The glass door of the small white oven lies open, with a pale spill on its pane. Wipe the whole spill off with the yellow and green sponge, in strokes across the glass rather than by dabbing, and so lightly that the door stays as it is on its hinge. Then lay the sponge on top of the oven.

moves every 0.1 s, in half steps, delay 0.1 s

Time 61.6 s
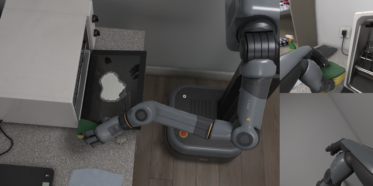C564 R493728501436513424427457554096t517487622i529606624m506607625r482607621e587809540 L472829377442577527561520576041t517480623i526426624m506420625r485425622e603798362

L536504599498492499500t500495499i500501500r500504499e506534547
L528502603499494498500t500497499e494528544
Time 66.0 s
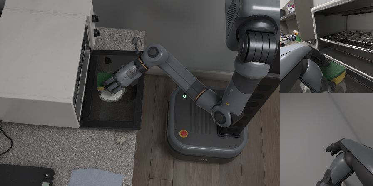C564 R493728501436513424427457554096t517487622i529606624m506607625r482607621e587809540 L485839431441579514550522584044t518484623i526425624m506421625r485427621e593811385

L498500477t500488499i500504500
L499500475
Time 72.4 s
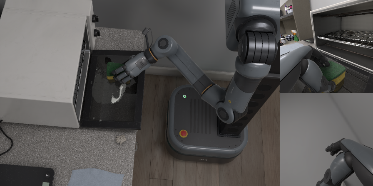C564 R493728501436513424427457554096t517487622i529606624m506607625r482607621e587809540 L495838443442579517553522582044t517484624i526426625m506422625r485428621e598813390

L514500471
L504500468t499493500
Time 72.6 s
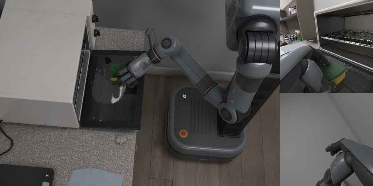C564 R493728501436513424427457554096t517487622i529606624m506607625r482607621e587809540 L498838441441579515551522583044t518484623i526426625m506422625r485428621e601813389

L500500469
L498500470t500492500e504492478
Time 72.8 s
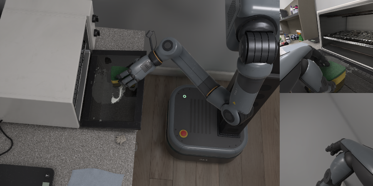C564 R493728501436513424427457554096t517487622i529606624m506607625r482607621e587809540 L499838438441579515550522584044t517484624i526426625m506422625r485428621e603812387

L498502470e502492478
L498502470t500493499e505492481
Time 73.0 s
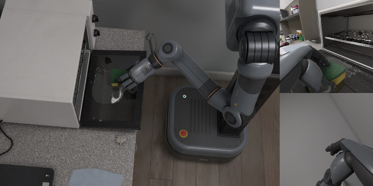C564 R493728501436513424427457554096t517487622i529606624m506607625r482607621e587809540 L499838434441579515550522584044t517484624i526426625m506422625r485428621e603811385

L498500470t499494499e507492483
L499500473t499495499e507492483
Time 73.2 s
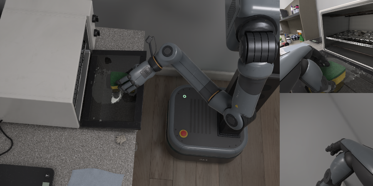C564 R493728501436513424427457554096t517487622i529606624m506607625r482607621e587809540 L498838431441579515550522584043t518483624i526426625m506422625r485428621e604810383

L497500472
L497500472500498500500
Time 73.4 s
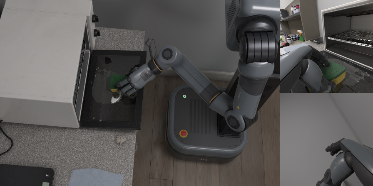C564 R493728501436513424427457554096t517487622i529606624m506607625r482607621e587809540 L498838428441579514550522584044t517484624i526426625m506422625r485428621e605810381

L498502470
L497502472t500493500
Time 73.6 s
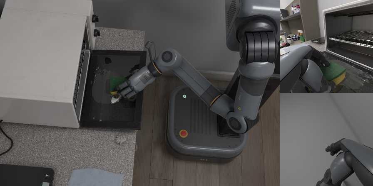C564 R493728501436513424427457554096t517487622i529606624m506607625r482607621e587809540 L498838425441579514550522584044t517485624i526426625m506422625r485428621e606809379

L497500472
L497496472t500492499
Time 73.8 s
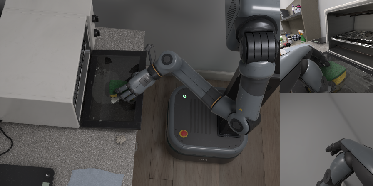C564 R493728501436513424427457554096t517487622i529606624m506607625r482607621e587809540 L498838422441579514550522584044t517485624i526426625m506422625r485428621e607808377

L495480474
L489468470500502500500t500493499e496488476
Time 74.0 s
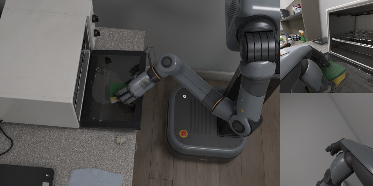C564 R493728501436513424427457554096t517487622i529606624m506607625r482607621e587809540 L498838419441580514550522584044t517484624i526426625m506422625r485428621e607807376

L481476447500506500500t500495500e501474457
L474492420500510500500e511462445
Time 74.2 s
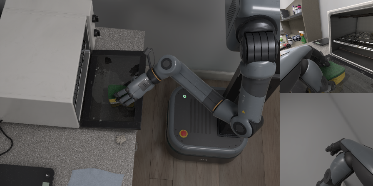C564 R493728501436513424427457554096t517487622i529606624m506607625r482607621e587809540 L496834416441580514550522584043t517483624i526426625m506422625r485428621e607806373

L473504408502510501500e514456442
L479510416502508501500
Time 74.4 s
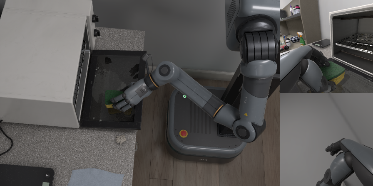C564 R493728502436513424427457554096t517487622i529606624m506607625r482607621e587809540 L494833407442580517553522582044t517484624i526426625m506422625r485428621e608802367

L490522452
L499530487t500494499
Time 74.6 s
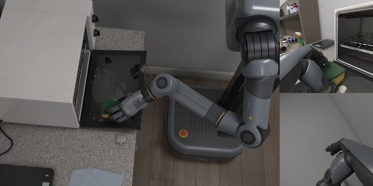C564 R493728501436513424427457554096t517487622i529606624m506607625r482607621e587809540 L491834397442579519556521580044t517485624i526426625m506422625r485428621e610797362

L503520513i500499500
L503506526
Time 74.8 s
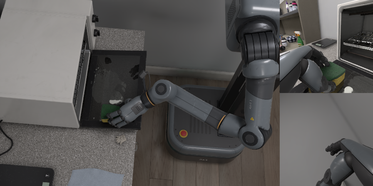C564 R493728501436513424427457554096t517487622i529606624m506607625r482607621e587809540 L491838395442579520556521580044t517485624i526426625m506422625r485428621e611797362

L502502530i500501500
L502502532t500492499i500502500m500505499e491510510
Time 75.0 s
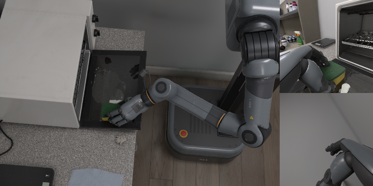C564 R493728501436513424427457554096t517487622i529606624m506607625r482607621e587809540 L491838398442579519556522580045t517484624i526425625m506421625r485428621e610799363

L502502530500502500500t500491499i500503500
L502502530
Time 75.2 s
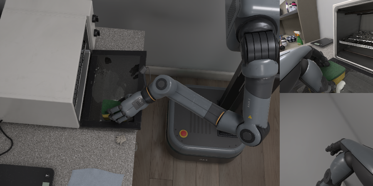C564 R493728501436513424427457554096t517487622i529606624m506607625r482607621e587809540 L491838401442579519556522580044t517484624i526425625m506421625r485428621e609800365

L502502530
L502502530t500494500i500501500
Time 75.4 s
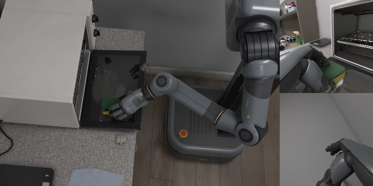C564 R493728501436513424427457554096t517487622i529606624m506607625r482607621e587809540 L492838405442579519557522579042t518482624i526426625m506421625r485428621e609801366

L502502530t499495500
L502502530t499496500
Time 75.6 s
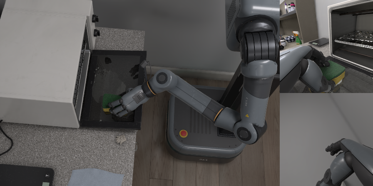C564 R493728501436513424427457554096t517487622i529606624m506607625r482607621e587809540 L492838408442579519557522579042t518482624i526426625m506421625r485428621e608802368

L502502530
L502502530m500504499e489510511
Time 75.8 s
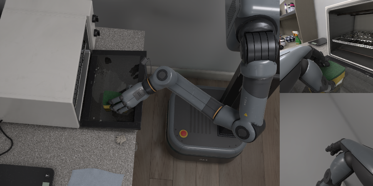C564 R493728501436513424427457554096t517487622i529606624m506607625r482607621e587809540 L492839411442579519557522579043t517483624i526426625m506421625r485428621e607803370

L502502530i500500499e489508511
L500502529t500496500e492510514
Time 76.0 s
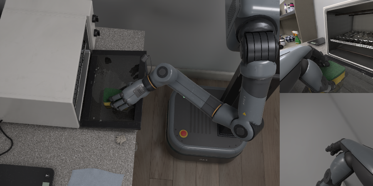C564 R493728501436513424427457554096t517487622i529606624m506607625r482607621e587809540 L493838414442579519557522579043t517483624i526426625m506421625r485428621e606805371

L500502529e491510516
L502502530t500495499i500501500
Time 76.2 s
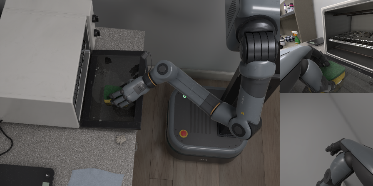C564 R493728501436513424427457554096t517487622i529606624m506607625r482607621e587809540 L493839417442579519557522579044t517484624i526425624m506421625r485428621e605806373

L502502530t500492499i500502500m500505499
L502502530t500491499i500503500m500506499
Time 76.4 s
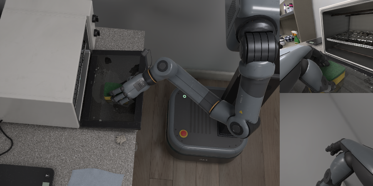C564 R493728501436513424427457554096t517487622i529606624m506607625r482607621e587809540 L493838421442579519557522579045t517484624i526425624m506421625r485428621e605807374

L503502528t500490499i500504500
L502502530t500491499i500503500
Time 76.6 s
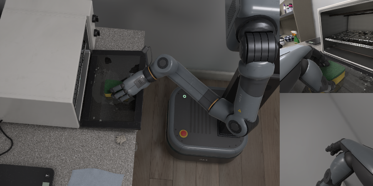C564 R493728501436513424427457554096t517487622i529606624m506607625r482607621e587809540 L493839424442579519557522579043t517483624i526425624m506421625r485428621e604808376

L500502529t500493499i500502500m500505499
L500502529t500495499i500501500
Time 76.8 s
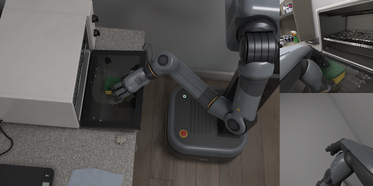C564 R493728501436513424427457554096t517487622i529606624m506607625r482607621e587809540 L493839427442579519557522579041t517481624i526426624m506422625r485428621e603809379

L503502528t500496499m500504499e490506514
L502502530e488506513
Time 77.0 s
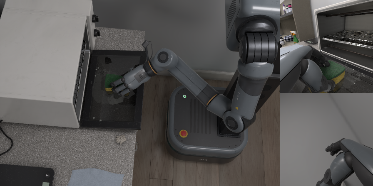C564 R493728501436513424427457554096t517487622i529606624m506607625r482607621e587809540 L494839430442579519557522579041t517481624i526426624m506422625r485428621e602810381

L502502530t500496500i500501500
L502502530t500496500i500500501
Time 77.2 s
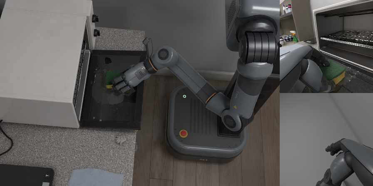C564 R493728501436513424427457554096t517487622i529606624m506607625r482607621e587809540 L494839433442579519557522579042t517482624i526426624m506421625r485428621e601810382

L502502530
L501502527
